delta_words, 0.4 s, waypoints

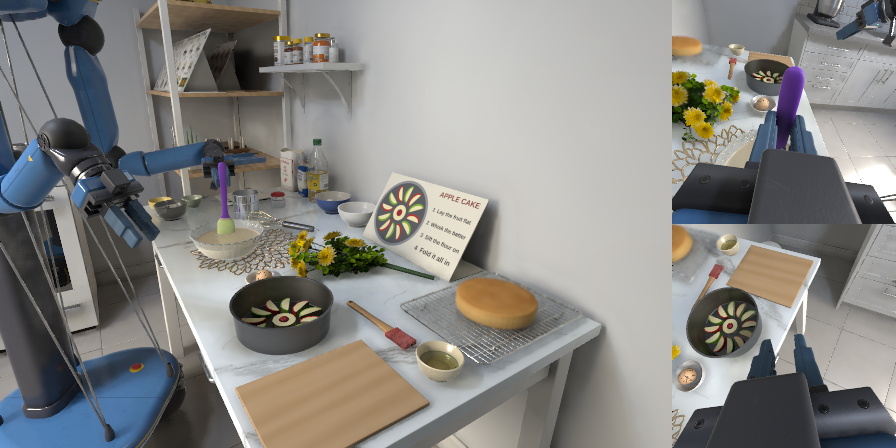R -337 250 642, 65 70 -31, -43 0 -90, 25. L -335 273 1143, 36 25 -90, -93 -1 -37, 19. Base. Camera 502, 0 34 94, 100 0 0

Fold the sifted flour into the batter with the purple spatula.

R right 0 L down 4 near 68 tipnear 5 tipright 2 close 19 B500500500
